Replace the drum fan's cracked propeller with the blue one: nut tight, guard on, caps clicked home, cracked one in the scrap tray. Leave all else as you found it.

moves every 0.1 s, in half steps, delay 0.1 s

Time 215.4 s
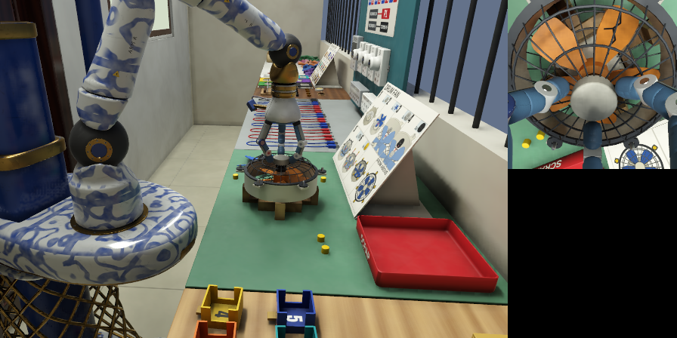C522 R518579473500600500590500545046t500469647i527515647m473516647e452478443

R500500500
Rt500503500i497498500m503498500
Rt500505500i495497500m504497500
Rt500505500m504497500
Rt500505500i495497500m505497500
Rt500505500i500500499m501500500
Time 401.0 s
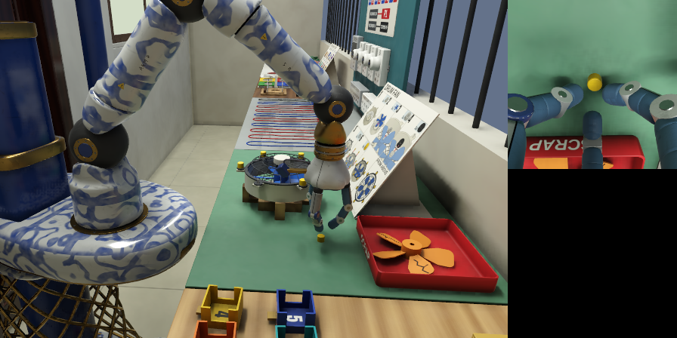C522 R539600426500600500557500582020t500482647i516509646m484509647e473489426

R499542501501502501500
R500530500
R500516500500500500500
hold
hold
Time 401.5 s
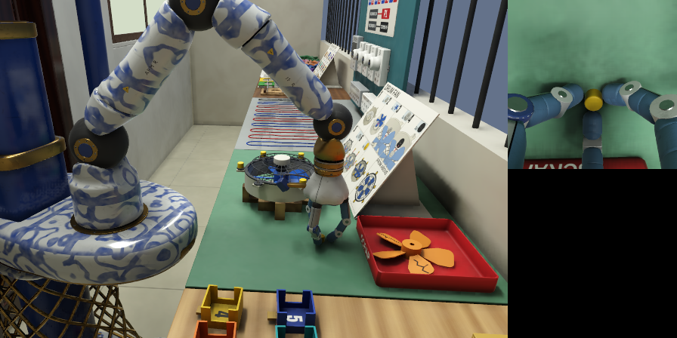C522 R539607427500600500558500582020t500482647i516509646m484509647e477491426

Rt500503500i498499500m503498500
Rt500506500i496498500m505497500
hold
Rt500506500i496497500m505497500
Rt500503499i498498499m504498498
Rt500506496i492495495m509495494
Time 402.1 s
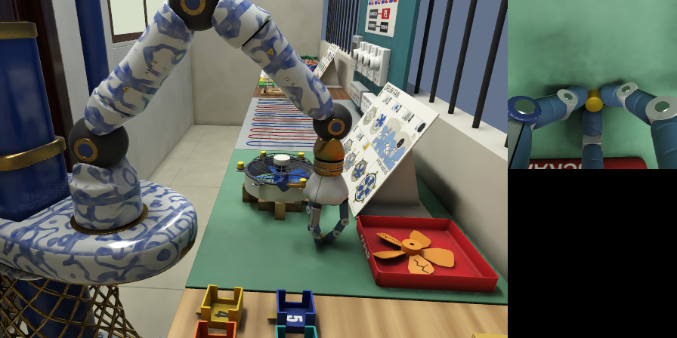C522 R539607427500600500558500582013t500487648i514508647m488507648e476491426

Rt500510494i487492492m514492491
Rt500511493i486492491m514492491
Rt500511494i486492492m513493492
Rt500510495
hold
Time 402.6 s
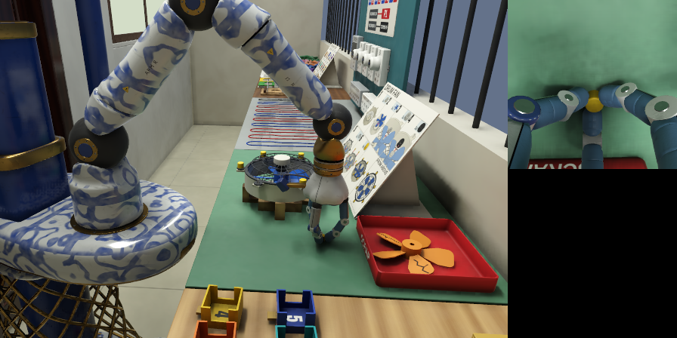C522 R539607427500600500558500582011t500488646i513508646m489506646e477491426

hold
R500482500
R499460501
R493434504
R484420510
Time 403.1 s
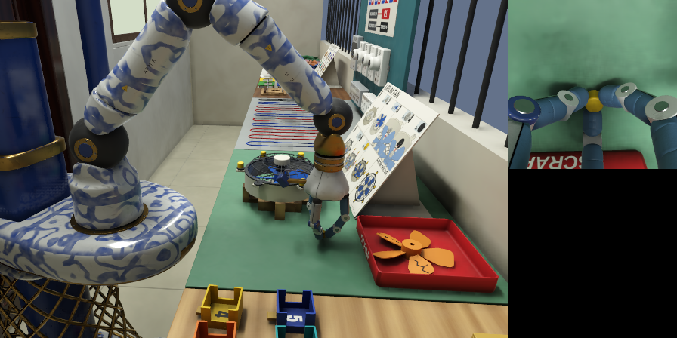C522 R538602427500600500558500582011t500488646i513507646m489506646e472488427

R470416521
R456418532
R444426540
R437434547
R432444550
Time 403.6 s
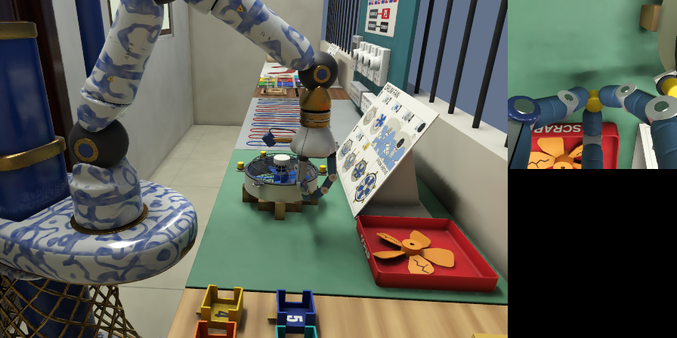C522 R528580435501600500558500582011t500488646i513507646m489506646e454478430

R427452552
R425462554
R427472554
R440492545
R456514532
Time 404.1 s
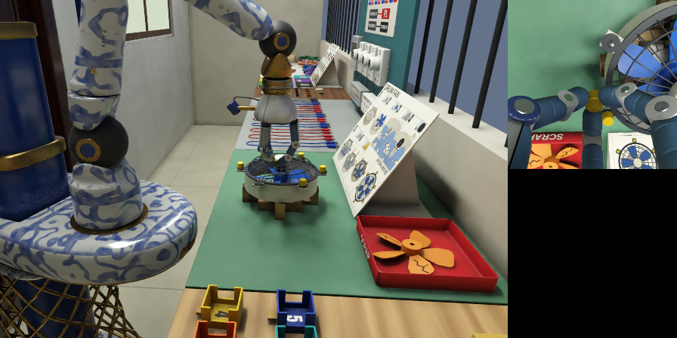C522 R510570448501600500558500582011t500488646i513507646m489506646e436473434

R476530518
R493536507
R499524501
R499510499
hold
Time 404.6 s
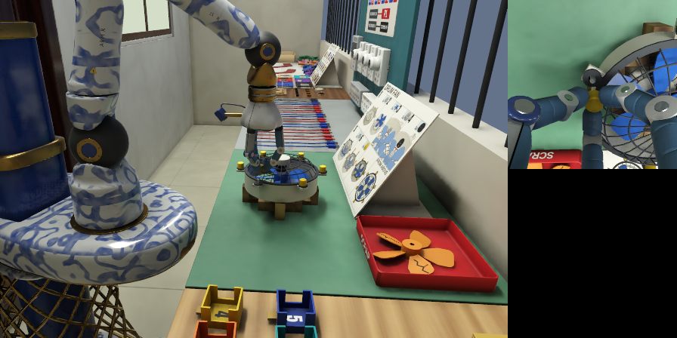C522 R505577452500600500558500582011t500488646i513507646m489506646e436473434

R500500500
hold
R497504500500500497500
R496508499500500494500
R494510500501500493500
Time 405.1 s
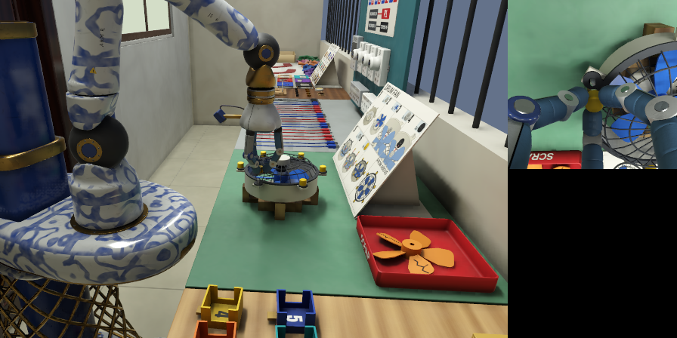C522 R505577451502600500558499582011t500488646i513507646m489506646e436473434

R494510500500500494500
R496510499500500494500
R496510499500500494500m512494493
R497510500
R499512501
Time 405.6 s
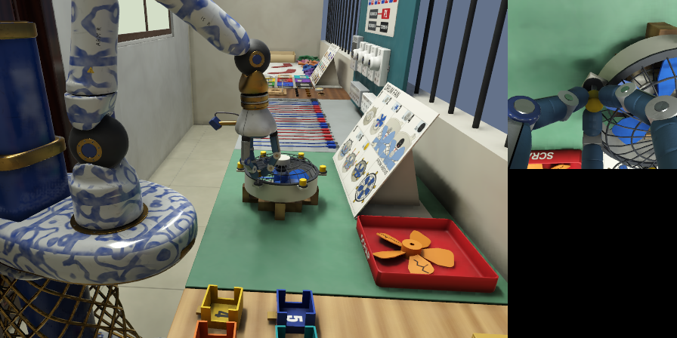C522 R504580451506600500558496582011t500488646i513507646m489506646e434473434

R500512500
R500510500
R500510500
R500512500
R499512499
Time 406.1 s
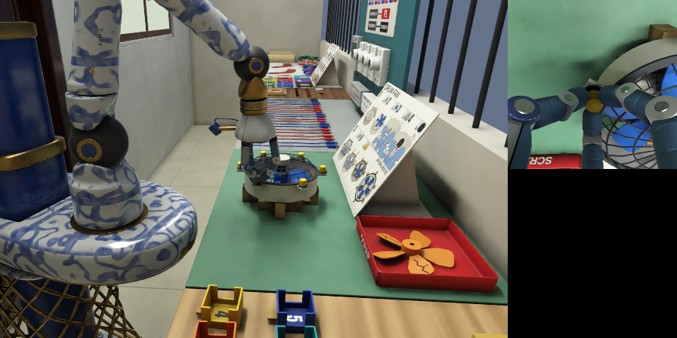C522 R504584452506600500558496582011t500488646i513508646m489506646e436473434

R499512499
R500512500
R500510500
hold
hold
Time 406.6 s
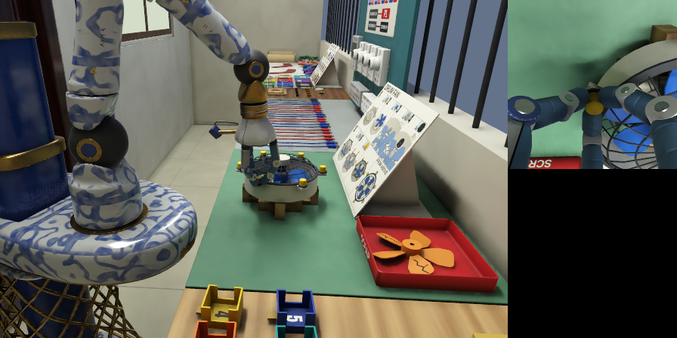C522 R504585451507600501558496582010t500489646i512508646m489506646e437473434

R500504500t500505498i493496497m507497497
R500500500t500499500i499500500m501500500
Ri501500500m499500500
Rt500498500i501501500m499500500
Rt500498500i502501500m498501500
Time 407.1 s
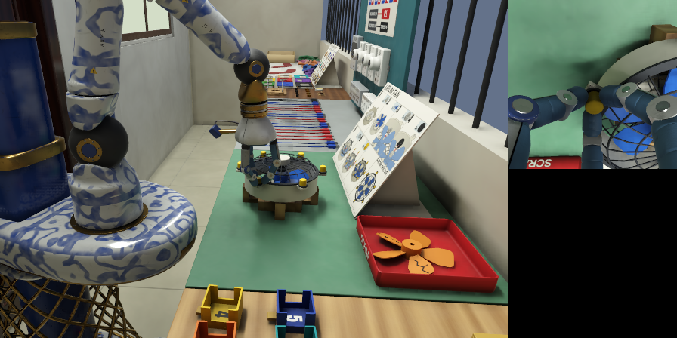C522 R504585451506600500558496582013t500487646i514508646m487507646e436473434

Rt500497500i502502500
Rt500494500i506503500m495503499
Ri507504501m496503500
Rt500496500i507504501
R500496500i506504502
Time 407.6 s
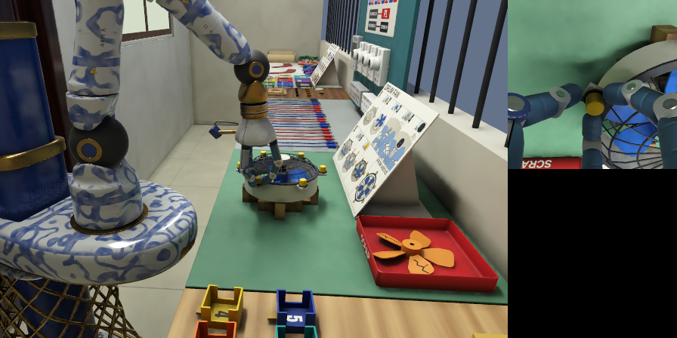C522 R504585451506600500558496582024t500480646i518510645m483510646e437473434

R500478500i505504502
R499458501500498500500
R490438507501488501500i499500500
R480424514500476503500t500495500i500500499m496502500
R472418520499470504500t500490500i504502499m491505500
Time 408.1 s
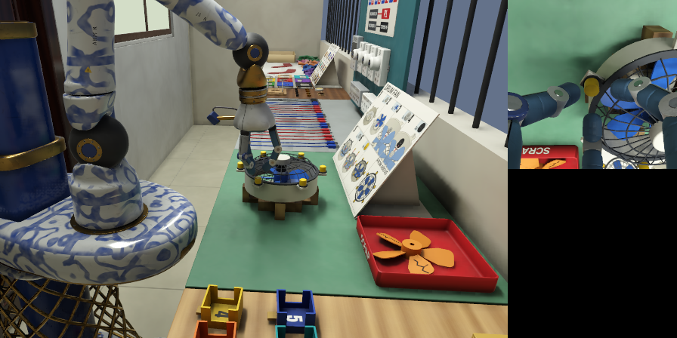C522 R502572453506600501550496586029t500479646i522513647m482510646e428472434

R467418521497466506500t500485501i510505500m487508501
R466418522499466507500t500483500i514508500m484509500
R464422524499468507500t500482500i516509500m483510500
R469438522497474506500t500482500i516510500m483510500
R474456517499480504500i511507500
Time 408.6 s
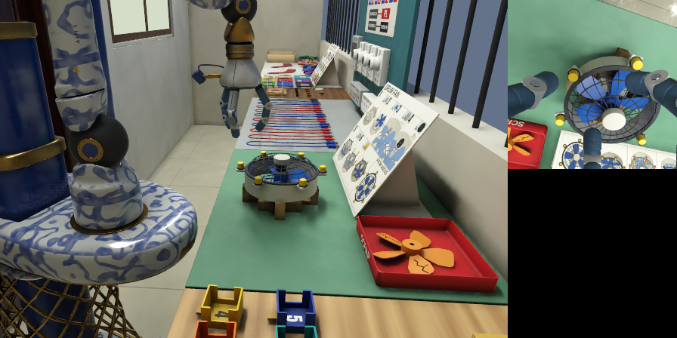C522 R493552459502600500525499597075t500454647i539523647m461523647e416473434

R484486510500486503500
R491510506
R497514503
hold
hold
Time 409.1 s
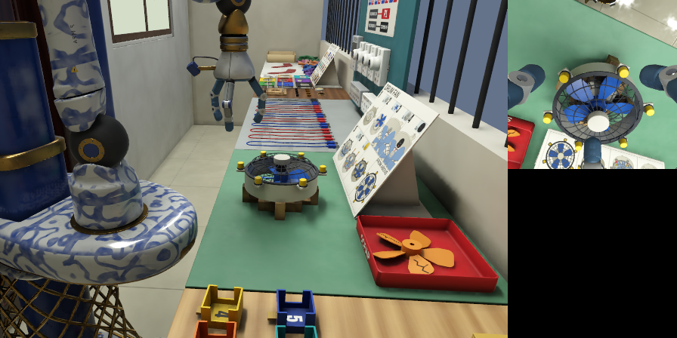C522 R490552460501600500519500598090t500447647i545526647m454527647e415473433

hold
hold
hold
hold
hold
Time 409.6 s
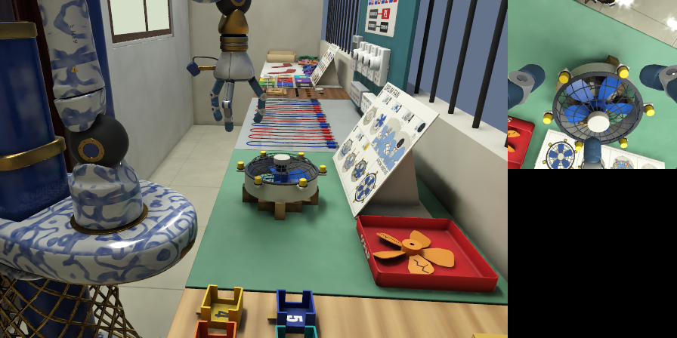C522 R490552460500600500519500598090t500447647i545526647m454527647e415473433

hold
hold
hold
hold
hold
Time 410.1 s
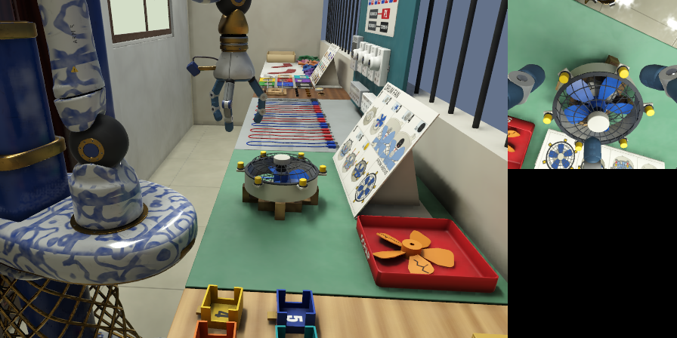C522 R490552460500600500519500598090t500447647i545526647m454527647e415473433

done
